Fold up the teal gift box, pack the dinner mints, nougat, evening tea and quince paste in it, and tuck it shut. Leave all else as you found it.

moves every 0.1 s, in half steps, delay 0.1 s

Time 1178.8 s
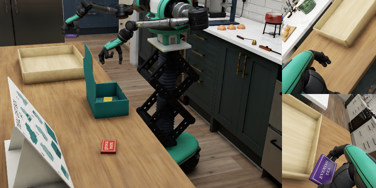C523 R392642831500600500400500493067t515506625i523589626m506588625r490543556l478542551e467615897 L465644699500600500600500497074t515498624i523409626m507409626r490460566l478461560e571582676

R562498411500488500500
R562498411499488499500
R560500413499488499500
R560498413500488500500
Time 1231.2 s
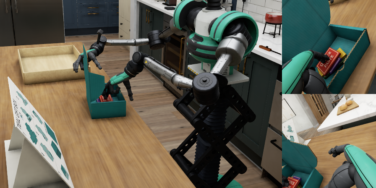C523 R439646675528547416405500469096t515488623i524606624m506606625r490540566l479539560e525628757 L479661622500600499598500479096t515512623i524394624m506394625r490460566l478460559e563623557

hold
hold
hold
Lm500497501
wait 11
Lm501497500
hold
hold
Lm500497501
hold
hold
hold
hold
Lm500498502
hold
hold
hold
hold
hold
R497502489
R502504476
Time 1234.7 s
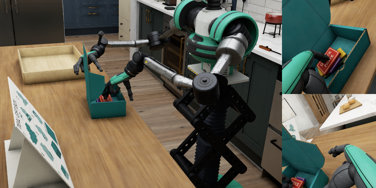C523 R442646666528547416405500468096t515488623i524606624m506606625r490540566l479539560e525630755 L479661622500600499598500479096t515512623i524394624m507393626r490460566l478460559e563623557

R544504493
R552502505e534484543
R554500503
R552500496
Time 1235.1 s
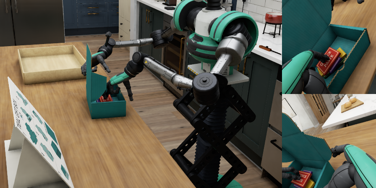C523 R452646666527547416405500469096t515488623i524607624m506606625r490540566l479539560e530628761 L479661622500600499598500479096t515512623i524394624m506393625r490460566l478460559e563623557

R541500490i500498501 Lm500499502
R528498489i500496502
R514498492i501495502
Ri501493502
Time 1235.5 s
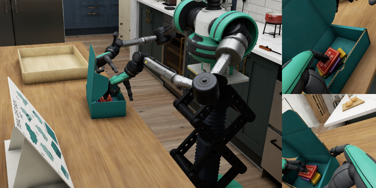C523 R460646665527547416405500469096t515488623i523609623m506607625r490540566l479539560e535625767 L479661622500600499598500479096t515512623i524394624m506393625r490460566l478460559e563623557

hold
Ri502493502
hold
Ri501493502
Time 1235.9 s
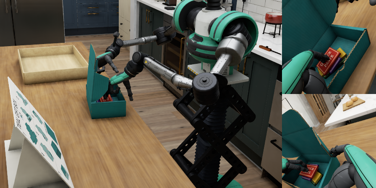C523 R460646665527547416405500469096t515488623i524607623m506607625r490540566l479539560e535625767 L479661622500600499598500479096t515512623i524394624m506393625r490460566l478460559e563623557

Ri501492503 Lm500499501
Ri501490503
hold
Ri500491502
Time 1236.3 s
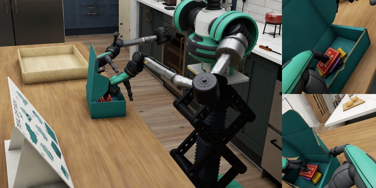C523 R460646665527547416405500469096t515488623i524602625m506607625r490540566l479539560e535625767 L479661622500600499598500479096t515512623i524394624m506393625r490460566l478460559e563623557

hold
Ri500492502
Ri500492502
hold
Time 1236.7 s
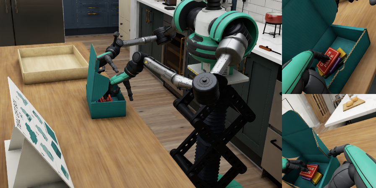C523 R460646665527547416405500469096t515488623i524599626m506607625r490540566l479539560e535625767 L479661622500600499598500479096t515512623i524394624m506393625r490460566l478460559e563623557

hold
Ri499495501 Lm500500502
Ri499496501
hold
Ri500497500
Ri500498500
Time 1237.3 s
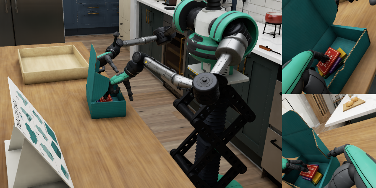C523 R460646665527547416405500469096t515488623i523597627m506607625r490540566l479539560e535625767 L479661622500600499598500479096t515512623i524394624m506393625r490460566l478460559e563623557

Lm500501501
hold
hold
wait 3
R503500492
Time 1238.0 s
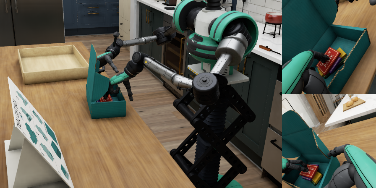C523 R460646665528547416405500469096t515488623i523598626m506607625r490540566l479539560e535625767 L479661622500600499598500479096t515512623i524394624m506393625r490460566l478460559e563623557

R511500483
R517498469500498500500i500497501
R517496455500496500500
R503494446500488500500i501495501 Lm500502502
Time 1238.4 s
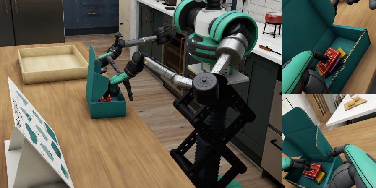C523 R464645659528547416405500468096t515488623i522598626m506607625r490540566l479539560e534625766 L479661622500600499598500479096t515512623i524394624m506393625r490460566l478460559e563623557

R488494445500482500500i501497501
R469496452500480500500i501499500
R457496459501478499500
R448496467501480499500i501508498
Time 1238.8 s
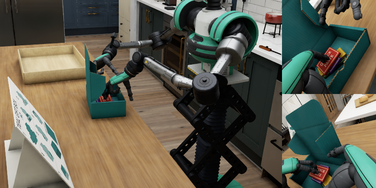C523 R459644649540547421411500454096t515488623i523595627m506604625r490540566l479539560e525631754 L479661622500600499598500479096t515512623i524394624m506393625r490460566l478460559e563623557

R447496474500482500500i500510498
R455498483500486500500i500508498m501504500
R465500490500492500500m501505499 Lm500504502
R480500497
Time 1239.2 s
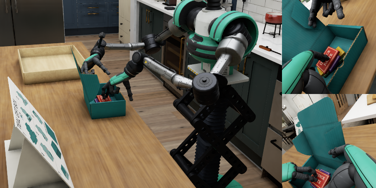C523 R451643645549547426416500445096t515488623i524604625m507604626r490540566l479539560e516631742 L478661622500600499598500480096t515512623i524394624m506388624r490460566l478460559e563623557

R493500501i500501500m500505499 Lm501510502
R508500503501504501500m500506499 Lm501511502
R524500507501506501500i500501500m500507499 Lm501513503
R547502516500510500500m500506498 Lm501514503
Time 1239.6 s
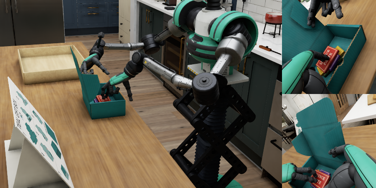C523 R452643646547547426416500446096t515488623i524605624m507606626r490540566l479539560e517631743 L478661622500600499598500480096t515512623i524394624m506388624r490460566l478460559e563623557

R563500522500514500500e550492574 Lm500514503
R570498529500516500500m499502499e556478583 Lm500515503
R570496532499516499500m499500500 Lm500516504
R555494527499512499500m500497501 Lm501517504
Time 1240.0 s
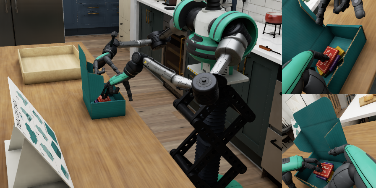C523 R467642652538547420410500457096t515488623i523604625m506610624r490540566l479539560e529627762 L478661622500600499598500480096t515512623i524394624m506389624r490460566l478460559e563623557

R537496517500508500500m500496501 Lm501518504
R515498507
R504500501 Lm501519503
R499502499 Lm500520503
